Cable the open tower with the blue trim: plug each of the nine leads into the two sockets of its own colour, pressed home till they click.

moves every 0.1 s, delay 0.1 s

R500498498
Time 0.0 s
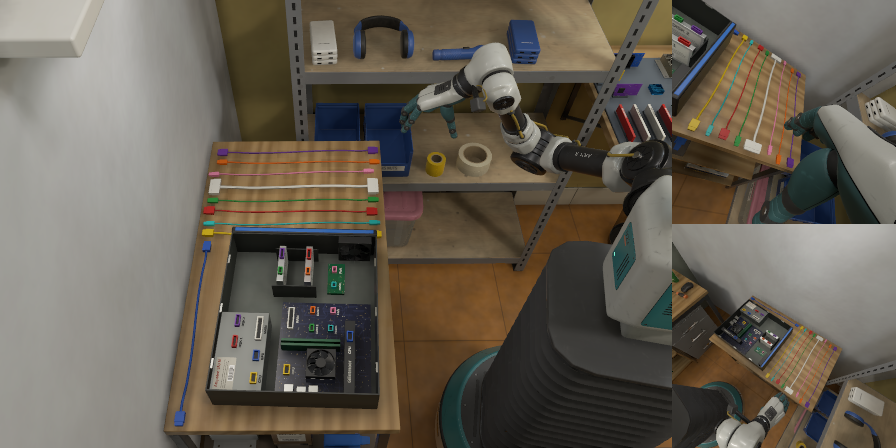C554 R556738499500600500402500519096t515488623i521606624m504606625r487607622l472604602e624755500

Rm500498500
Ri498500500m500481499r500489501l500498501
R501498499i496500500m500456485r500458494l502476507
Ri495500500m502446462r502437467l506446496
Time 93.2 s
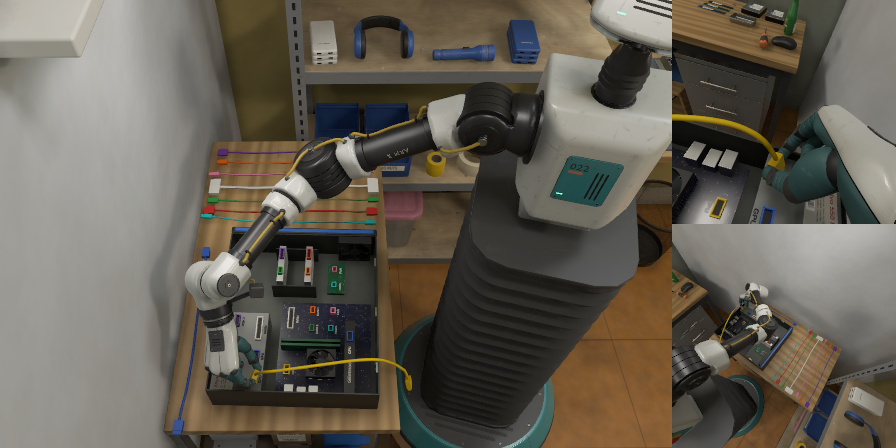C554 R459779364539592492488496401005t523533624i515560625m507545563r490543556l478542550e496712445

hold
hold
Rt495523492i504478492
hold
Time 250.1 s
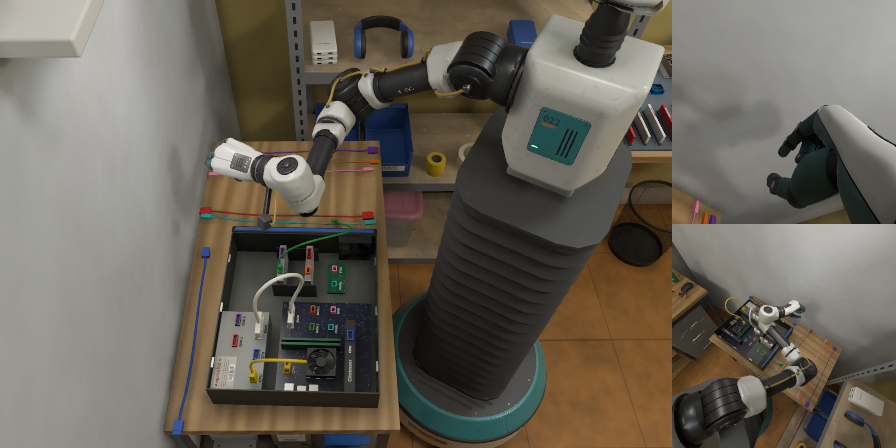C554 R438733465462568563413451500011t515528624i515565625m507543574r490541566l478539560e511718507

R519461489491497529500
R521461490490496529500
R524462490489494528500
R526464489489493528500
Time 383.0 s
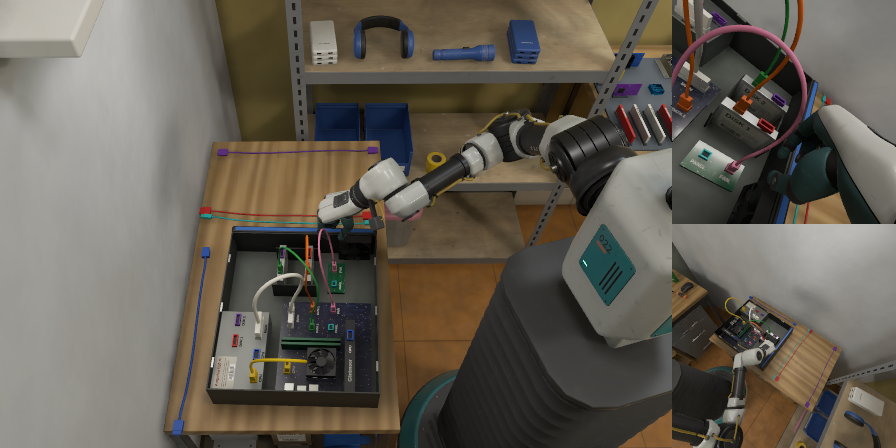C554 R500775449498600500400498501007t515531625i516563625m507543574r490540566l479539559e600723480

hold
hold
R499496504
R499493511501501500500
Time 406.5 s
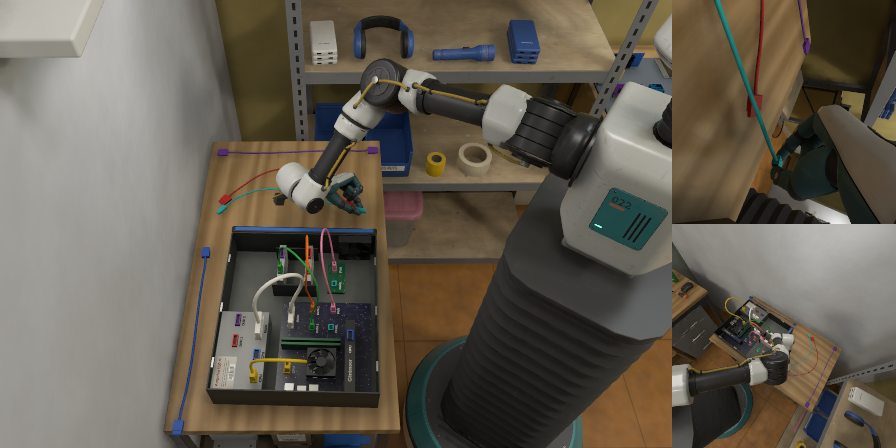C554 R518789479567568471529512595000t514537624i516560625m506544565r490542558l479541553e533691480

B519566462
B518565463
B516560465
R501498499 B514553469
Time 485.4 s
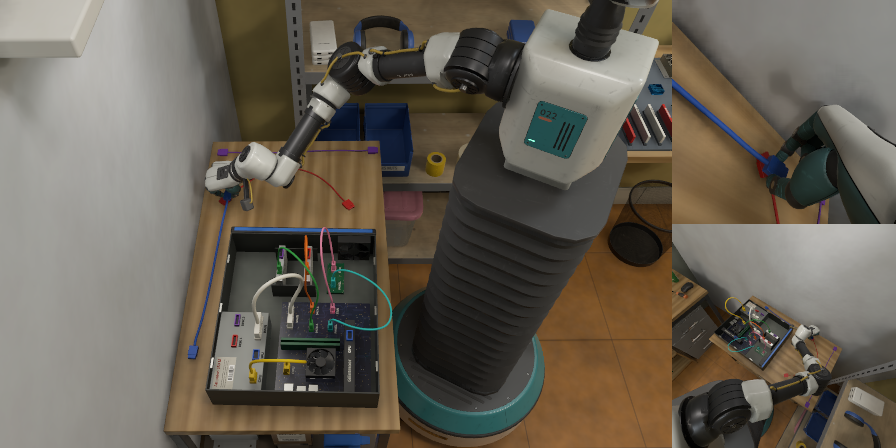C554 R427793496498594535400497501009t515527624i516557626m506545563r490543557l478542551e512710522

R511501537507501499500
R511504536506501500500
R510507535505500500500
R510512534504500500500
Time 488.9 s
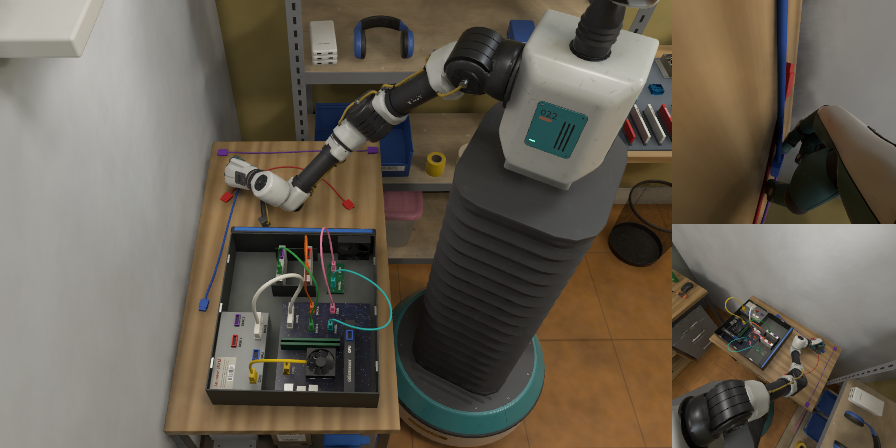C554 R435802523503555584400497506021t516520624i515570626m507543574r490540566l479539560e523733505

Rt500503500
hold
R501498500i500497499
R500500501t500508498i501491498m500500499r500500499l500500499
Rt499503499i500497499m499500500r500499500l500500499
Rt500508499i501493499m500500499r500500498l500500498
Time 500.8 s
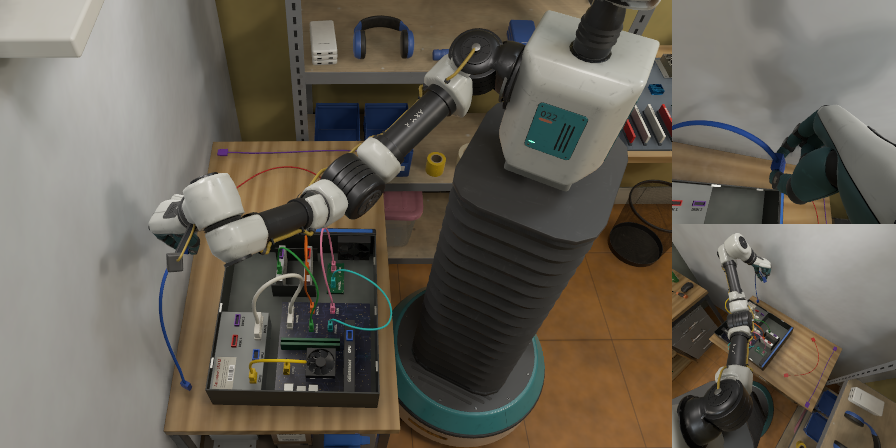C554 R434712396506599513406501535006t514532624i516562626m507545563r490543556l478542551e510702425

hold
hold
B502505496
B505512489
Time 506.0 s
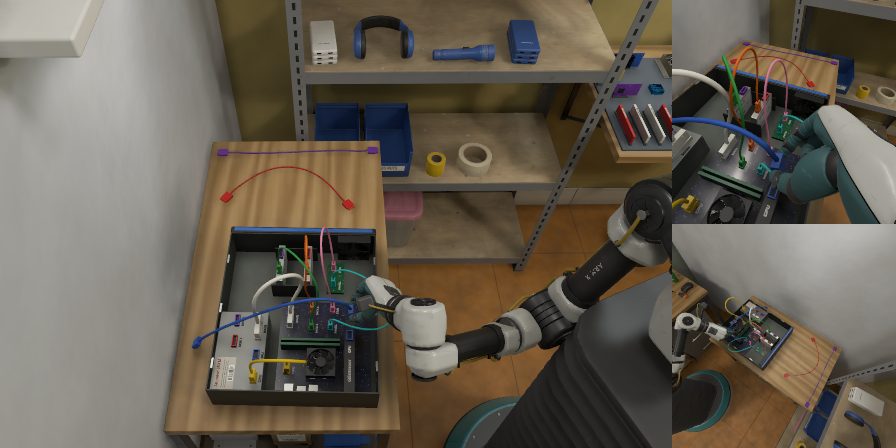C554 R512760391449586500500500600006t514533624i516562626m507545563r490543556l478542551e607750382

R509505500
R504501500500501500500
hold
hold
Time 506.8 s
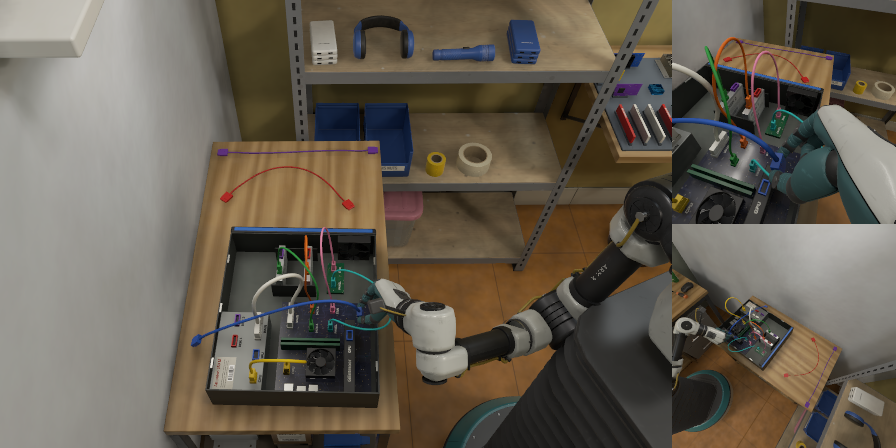C554 R515762391447585501501500600006t514533624i516562626m507545563r490543556l478542551e612751383

R492518497
R489527495501501501500
R487529495501502502500
R491523496
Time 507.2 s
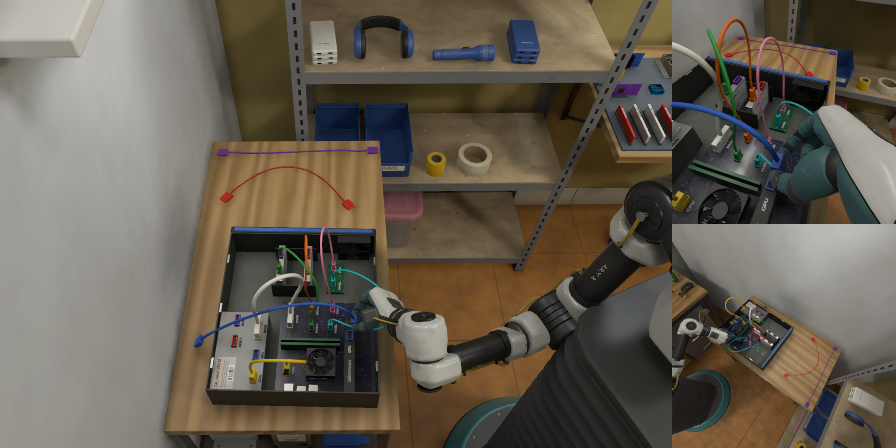C554 R512770390446584502502499600006t514533624i516562626m507545563r490543556l478542551e612751383

R496514498t502517494i503482493
R500505499t503521493i504478492
Rt502516495i502484494
hold
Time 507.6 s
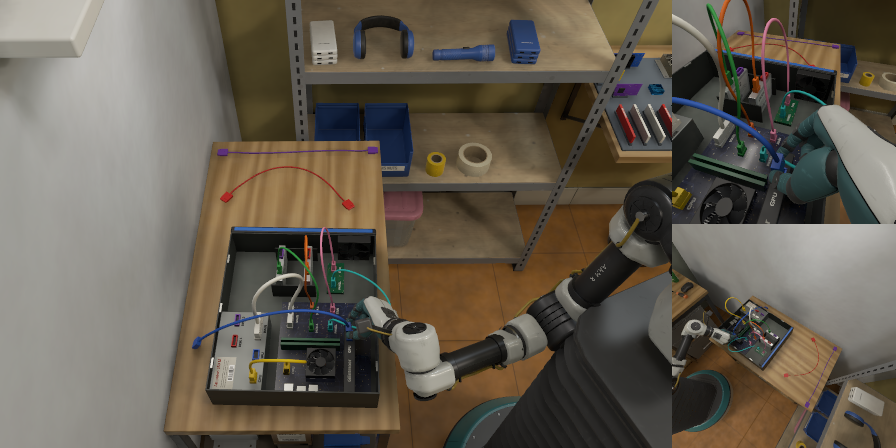C554 R510776389445584502503499600005t514533624i517562626m507545563r490543556l478542551e611751382

hold
hold
hold
R500499499
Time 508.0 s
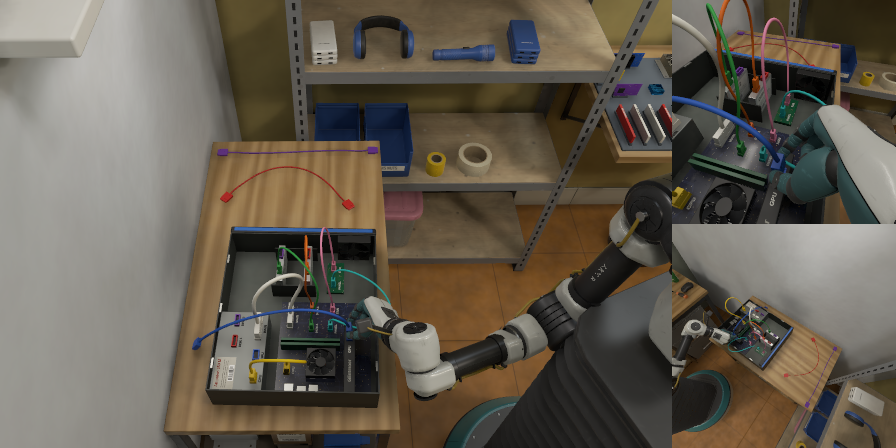C554 R510776389445584502503500600006t514533624i515562625m507545563r490543556l478542551e611751382

R499499499
hold
hold
hold
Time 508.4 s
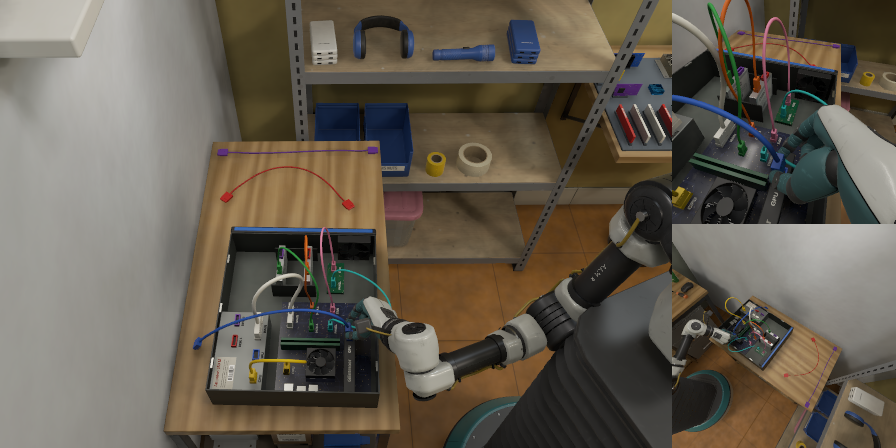C554 R509776389445584502503500600006t514533624i515562625m507545563r490543556l478542551e611751382

hold
hold
R501505501
R500511503
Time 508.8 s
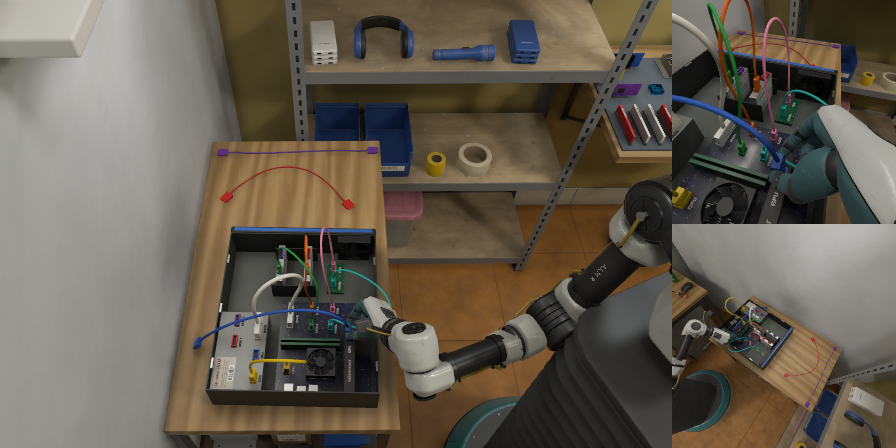C554 R509776389445584502503500600006t514533624i515562625m507545563r490543556l478542551e611751382

R500510503501499500500t502515495i502485495
Rt502514496
Ri502486496
hold
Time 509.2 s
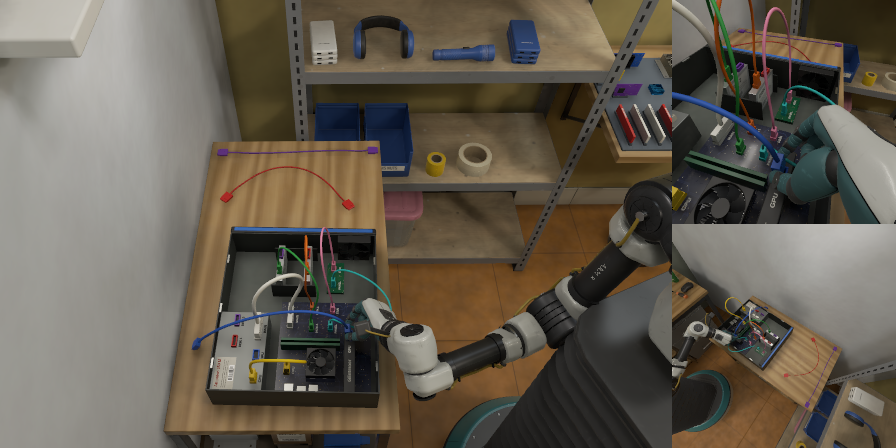C554 R509780390445584502502499600006t514532624i515562625m507545563r490543556l478542551e612751383

hold
R501499499
R501501498
R501502498
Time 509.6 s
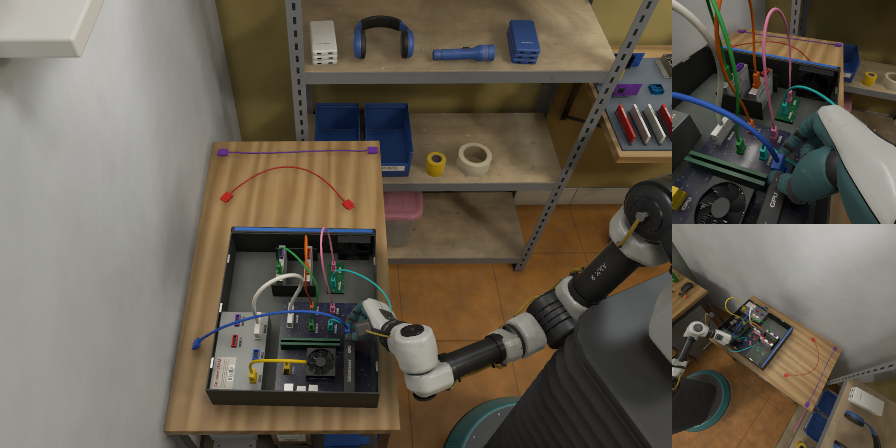C554 R509780390445584502502499600006t514532624i515562626m507545563r490543556l478542551e612751383

R501503499
R501503499
R502504500t502515495i503485495
R502504499500501497500t502518494i503482493
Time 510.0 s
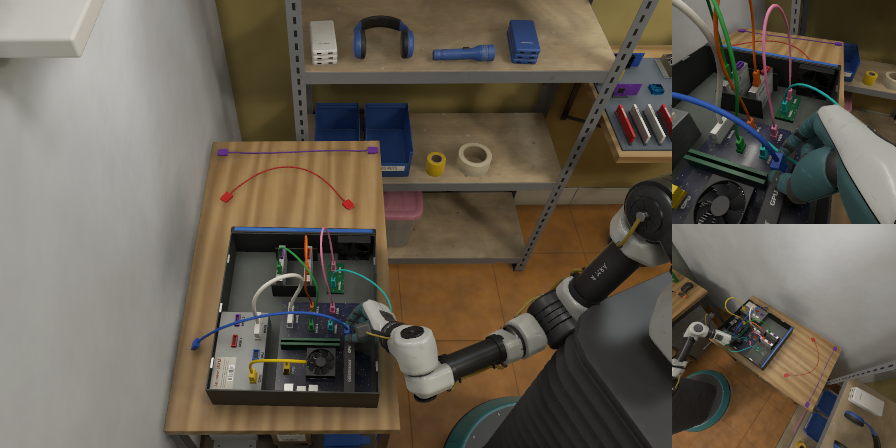C554 R509781390445583502502499600006t515533624i515562626m507545563r490543556l478542551e612751383

R503503499499501493500t502520493i504479492
R503503499499500491500t501523491i503477491
R503503499500500491500t501526490i503475490
R502503499500500493500t501528488i505472488
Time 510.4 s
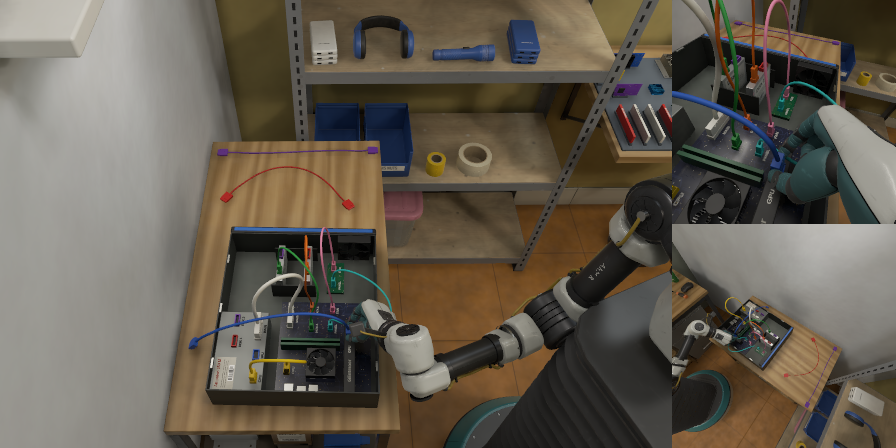C554 R510781390452588502503499600005t516533624i515562625m507545563r490543556l478542551e610751383

R502504499
hold
Ri502472487
hold
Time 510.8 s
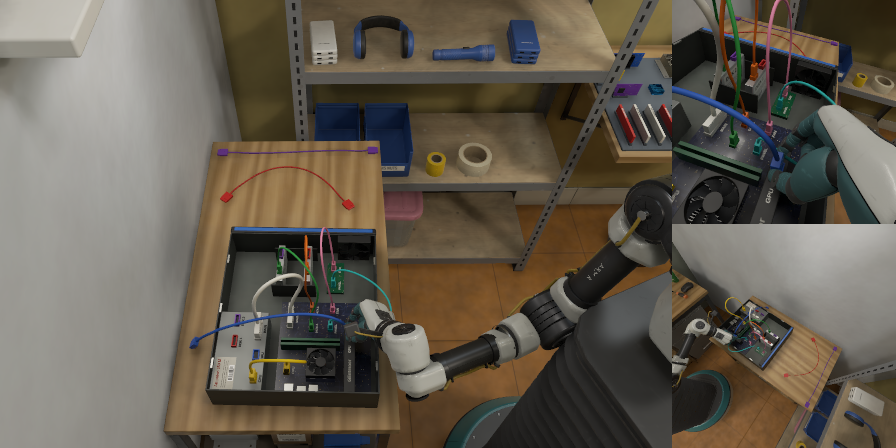C554 R510782390455589502503499600005t516533624i517562626m507545563r490543556l478542551e608750382

hold
hold
hold
hold
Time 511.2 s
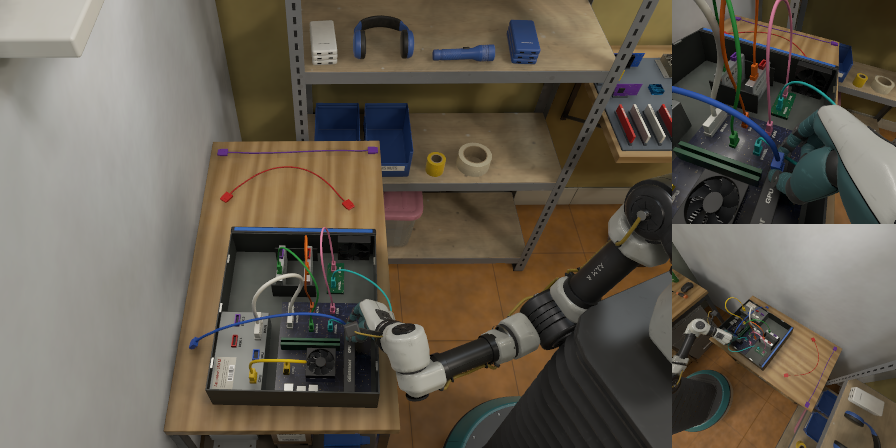C554 R510782390455589502503499600005t516533624i517562626m507545563r490543556l478542551e608750382

R502504499500500499500
hold
hold
hold
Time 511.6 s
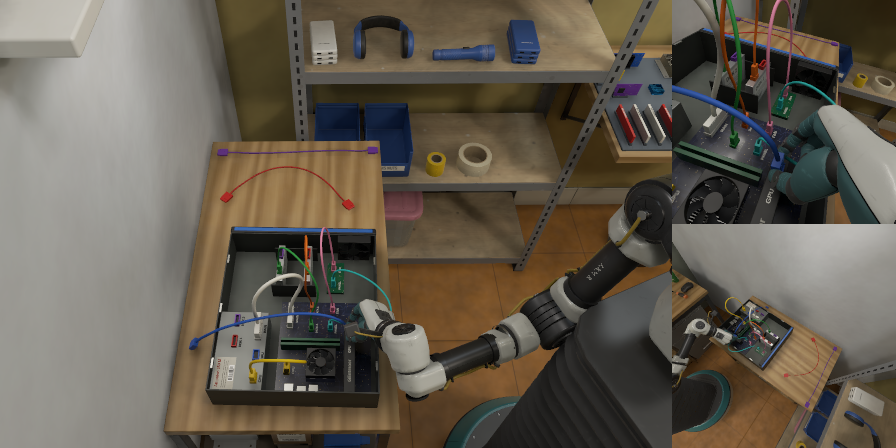C554 R510782390455589502503499600005t515533624i517562626m507545563r490543556l478542551e608750382

hold
hold
hold
R504503499
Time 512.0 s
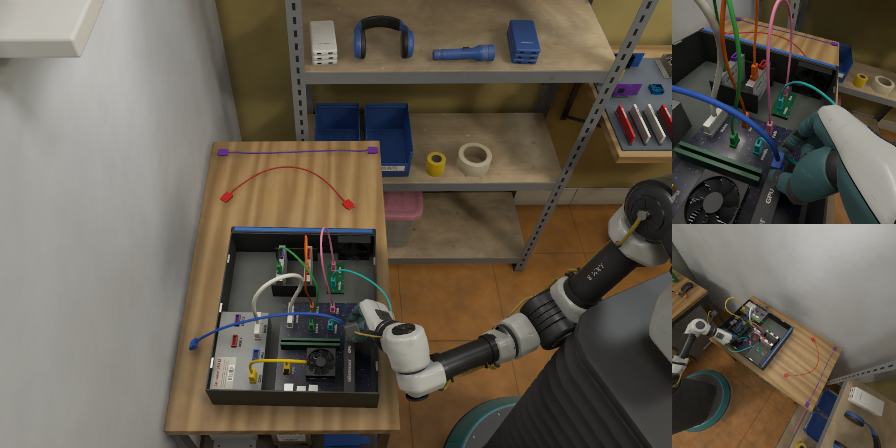C554 R510782390455589502503499600005t515533624i517562626m507545563r490543556l478542551e608750382

R505502499t503535484i506465482
R506502499t503536482i506464480
R506503499t503537482i506463480
R505505499
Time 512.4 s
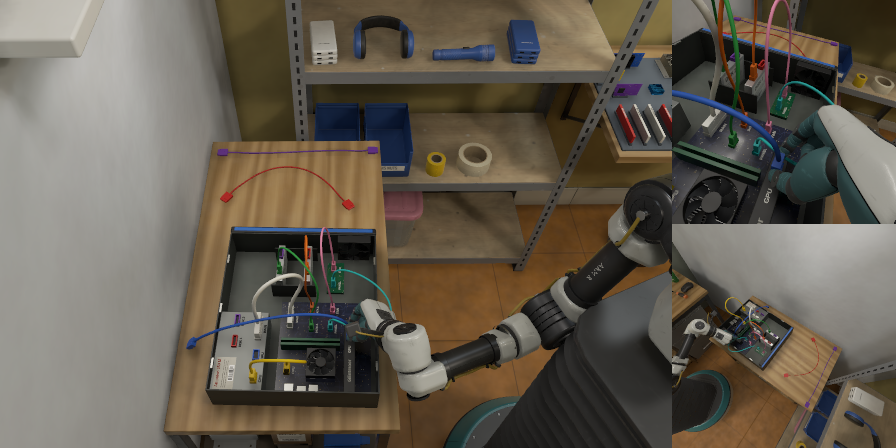C554 R510781390455589502503499600005t516533624i516561625m507545563r490543556l478542551e608750382

R504507499
R504509499
R504511499
R504513499
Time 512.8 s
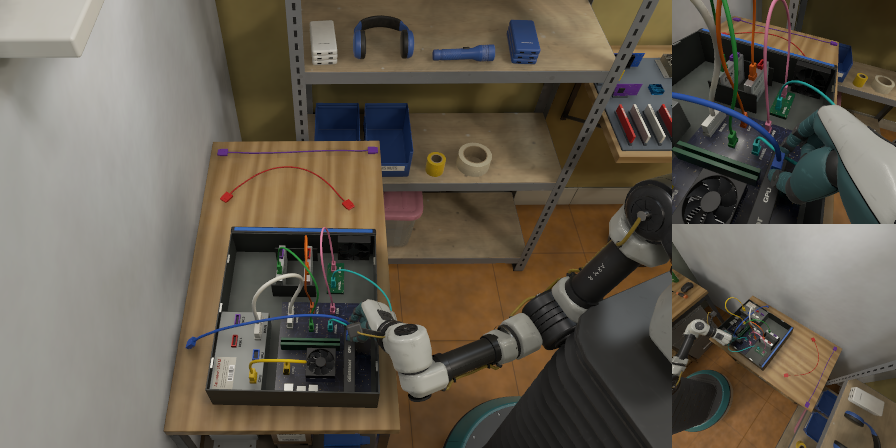C554 R511782390454589502503499600005t516533624i517561625m507545563r490543556l478542551e609751383

R504514498
R504516498t504537481i506463480
R504517498
R503514499
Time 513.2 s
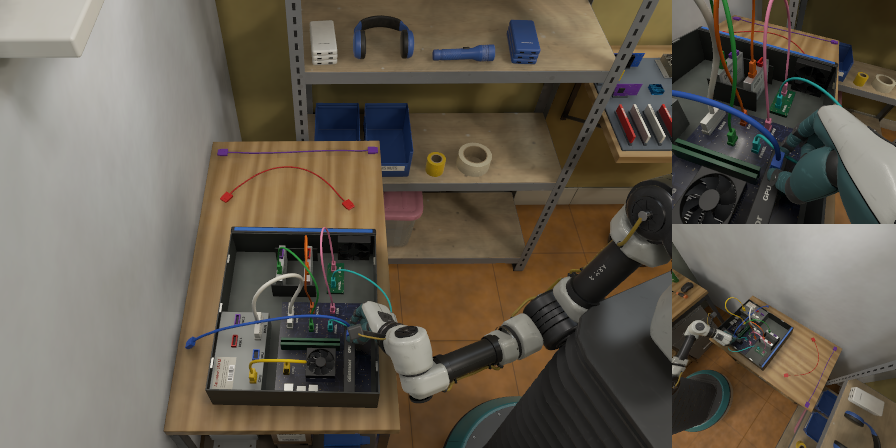C554 R511783390454589503503498600004t518534624i517561625m507545563r490543556l478542551e609751382

hold
hold
hold
hold
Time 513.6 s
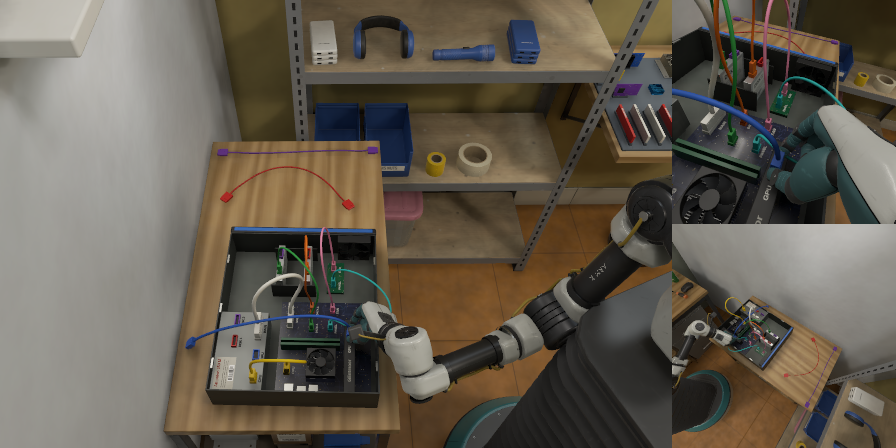C554 R511784390453588503503498600004t518534624i517562625m507545563r490543556l478542551e609751383

R503509499
R503505499
R503503499
R503501499
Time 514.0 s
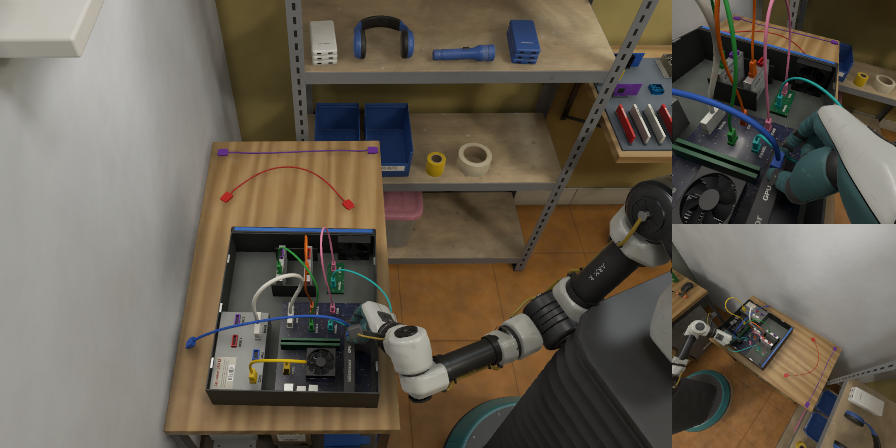C554 R511783390454589502502499600004t518534624i516561625m507545563r490543556l478542551e609751383

R503501499t501528488i504472487m500500502r500499502l500499501
R503501499t499508497i501491496m500500504r500498506l501499503
Rt498494500i499505500m500498508r500499506l501498507
Rt497492500i498506500m499499509r500499507l500499505
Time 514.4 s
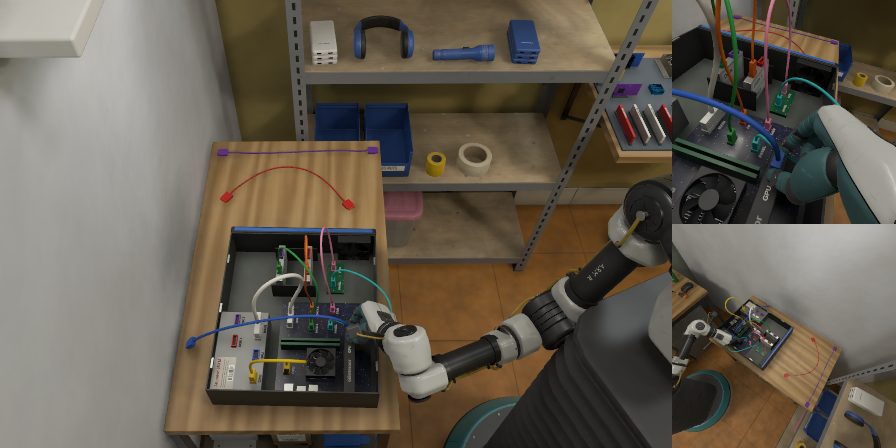C554 R511783390455589502503499600006t517532624i517562625m507544566r490541560l479540553e609751382

Rt497492500i498506500m499500506r500499505
Rt499496500m500500502l500500502
R501498499i500501500m500500502
Rt500501500m500500501
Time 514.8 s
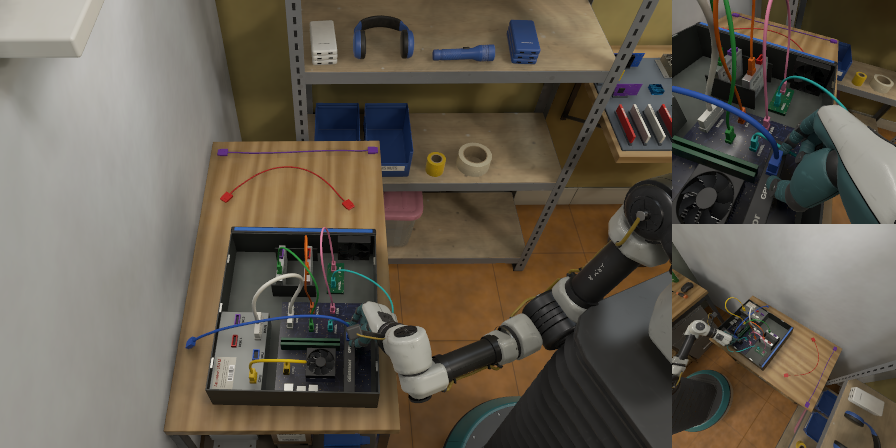C554 R511784390456590502503499600016t515525624i515569625m506543573r490540566l478539558e609751382

R501495499i500499500l500500501
R500491499
R500486499
R501482499
R508475497
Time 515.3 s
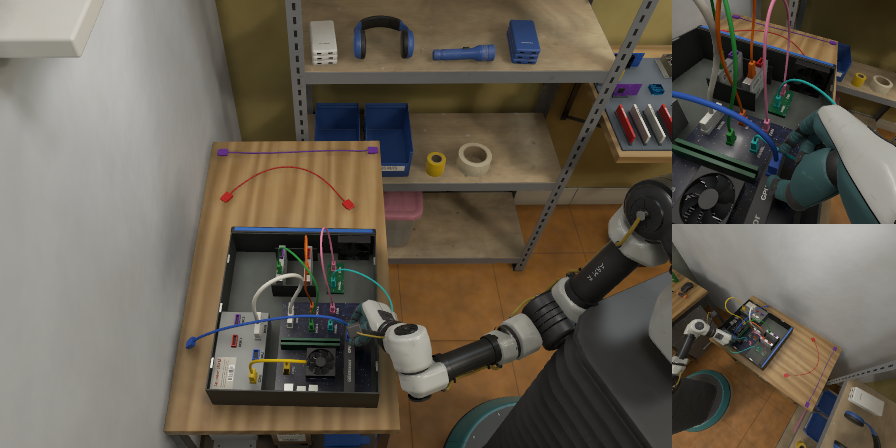C554 R511781390456590502503499600015t515526624i515568625m506543574r490540566l478539559e609751382

R515471494
R520469493
R519470493
R512481495
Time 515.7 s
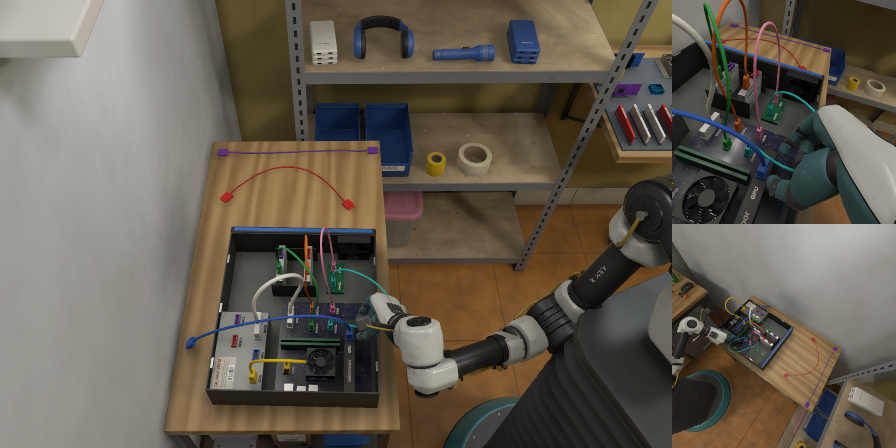C554 R516770388456590502503499600015t515526624i515568625m506543574r490540566l478539559e611751380

R505492498
hold
hold
R500499499
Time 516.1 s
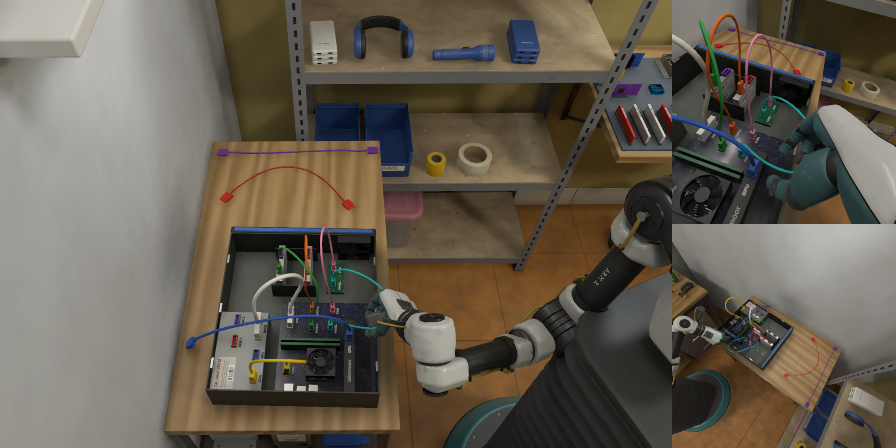C554 R519766387456590502503499600015t515526624i515568625m506543574r490540566l478539559e613751378

hold
hold
R500499498
hold
hold
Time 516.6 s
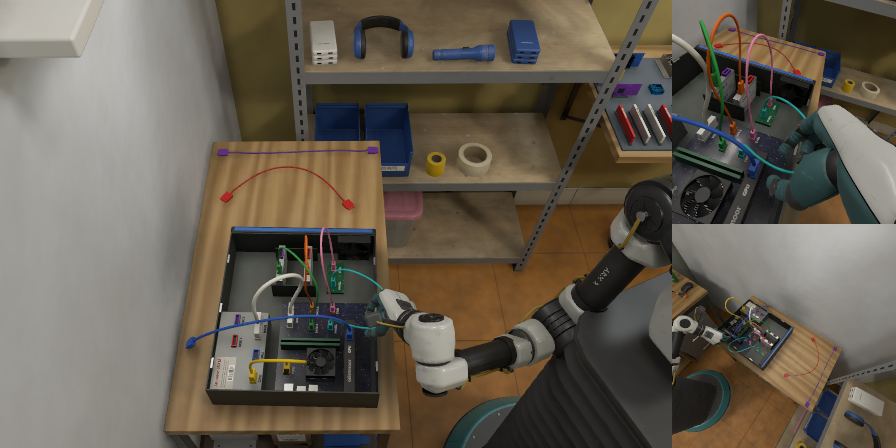C554 R519766387456590502503499600015t515526624i515568625m506543574r490540566l478539559e612751378

hold
R497490506502497500500t500498500i500501500
R492480514504493500500
R487468522508487499500
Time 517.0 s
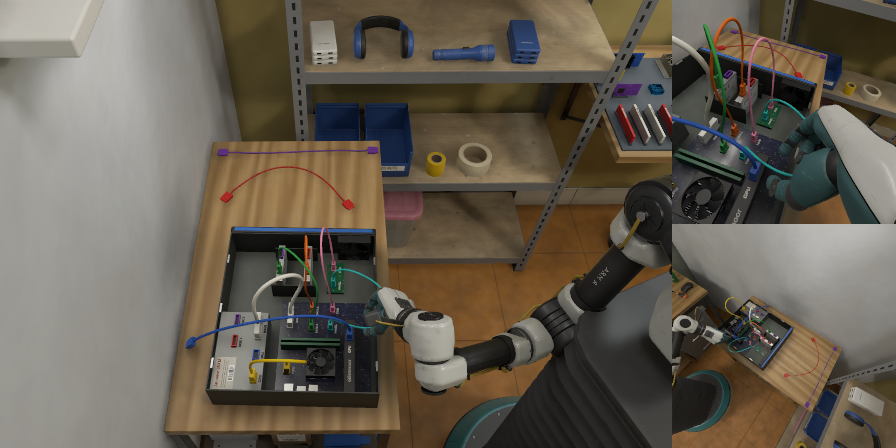C554 R518764388456590503500497600016t515525624i515569625m506543574r490540566l478539559e612751379

R485458528512483499500
R485448531516480498500
R486443530518480498500
R489441527519480498500
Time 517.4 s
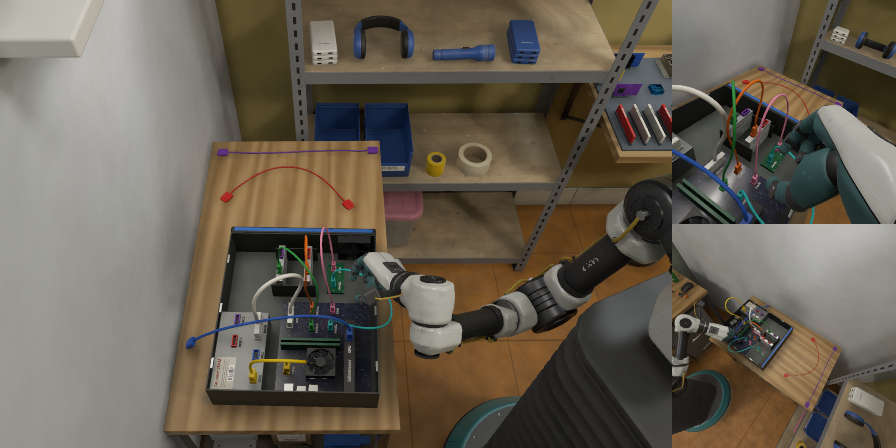C554 R511746400457590508475480595017t515524624i515569625m506543574r490540566l478539559e606750390

R493446522518482498500
R497457516516486499500
R499470510512491499500
R500484504507495499500
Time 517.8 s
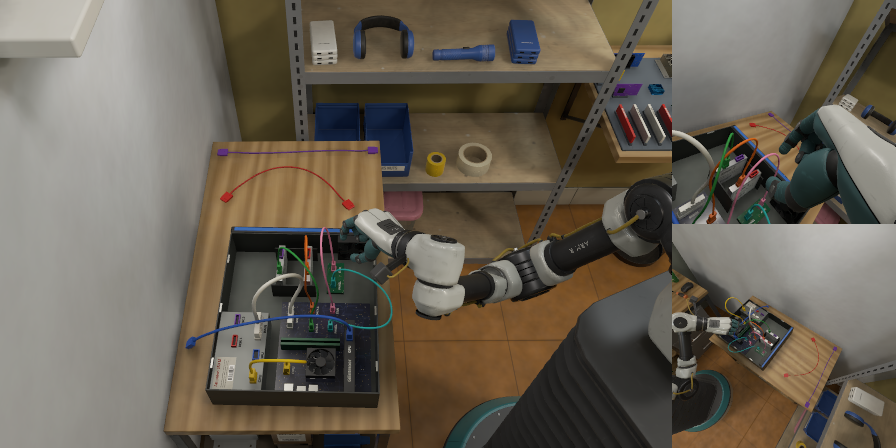C554 R508727410455588519454460579017t515524624i515569625m506543574r490540566l478539559e598746405

hold
hold
R501499499
hold
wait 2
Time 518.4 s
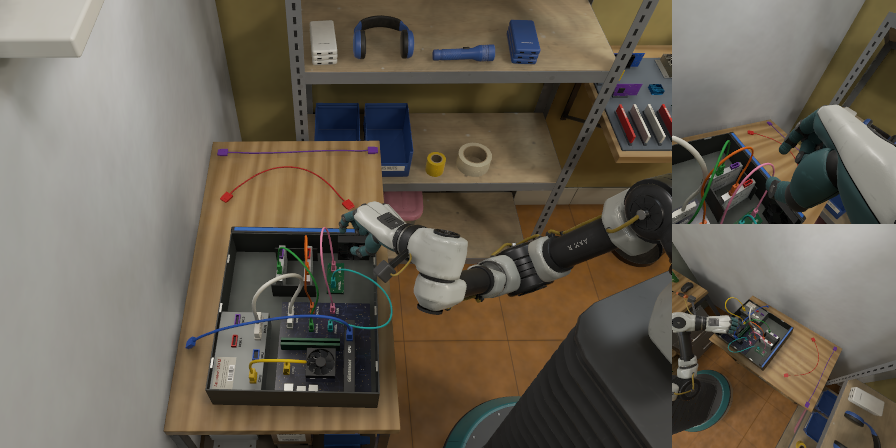C554 R508724410456587521452457576017t515524624i515569625m506543574r490540566l478539559e597745407

hold
R501498500
hold
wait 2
R501499498 B500499502
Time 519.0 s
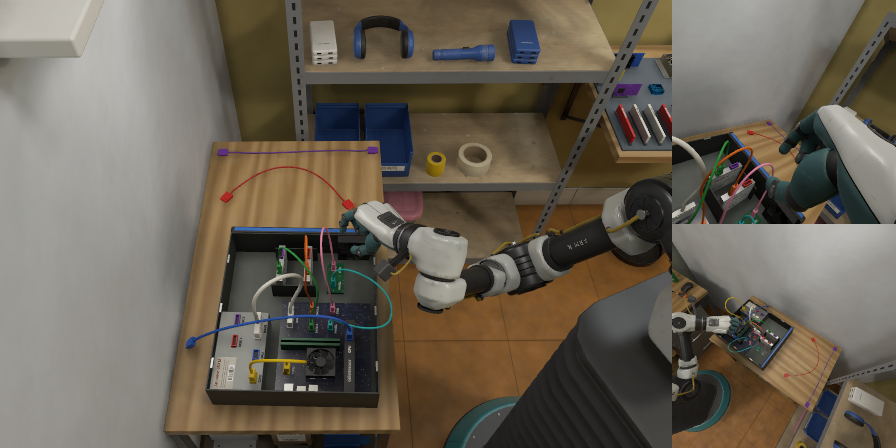C554 R508724411456587521452457576017t515524624i515569625m506543574r490540566l478539559e597744407

B499495506
B497490512
B496484519
B495478526
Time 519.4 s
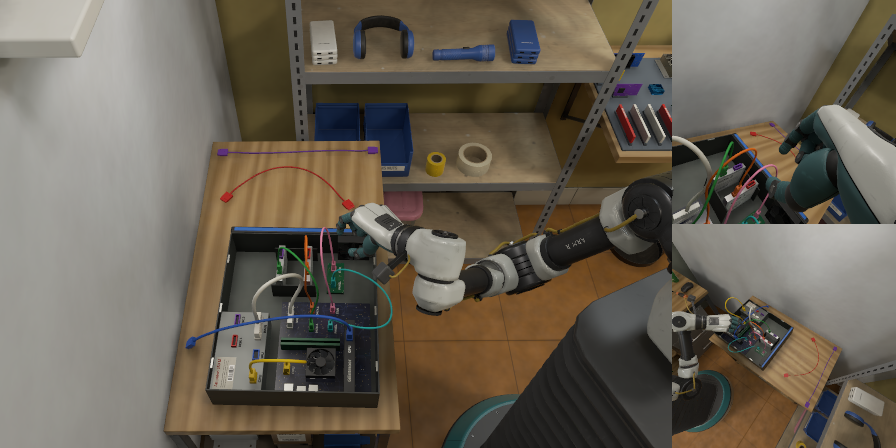C554 R506724409455587520450457575017t515524624i515569625m506543574r490540566l478539559e596745408

B494473532
B492469538
B492465543
B491462547
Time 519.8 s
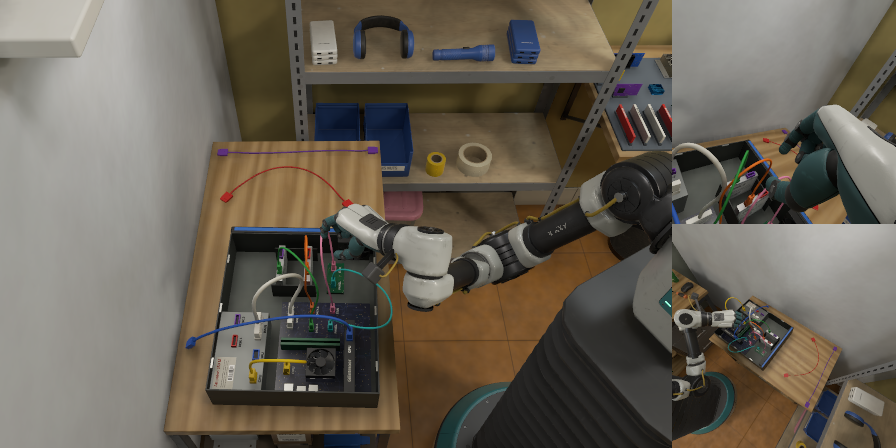C554 R499724407453587515443457570017t515524624i515569625m506543574r490540566l478539559e588744414

B491459550
B490455554
B490454556
R500499500 B490453557
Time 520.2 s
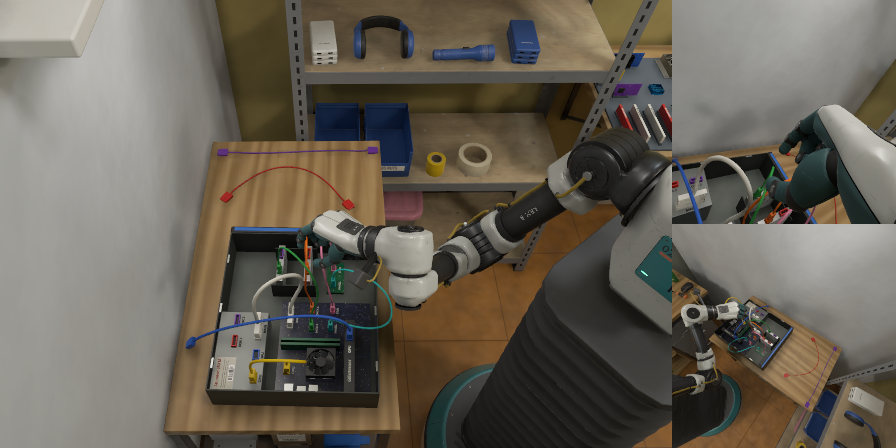C554 R488724402452587508433457561017t515524624i515569625m506543574r490540566l478539559e576745421

B490452558
B490452557
B490454556
B491456554
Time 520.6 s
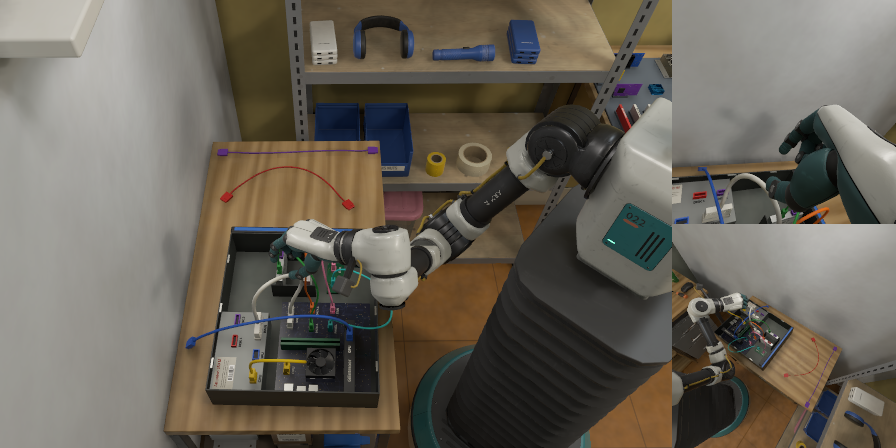C554 R476724394451587500424457549017t515524624i515569625m506543574r490540566l478539559e560745427

B491458552
B491461547
B492465542
B493469538
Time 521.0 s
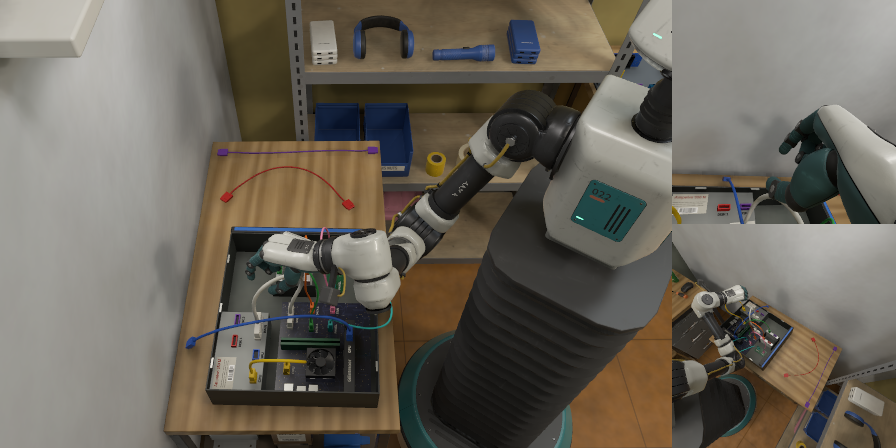C554 R468724385451587493418457538017t515524624i515569625m506543574r490540566l478539559e545745430

B494473533
B494478527
B496483520
B497489514
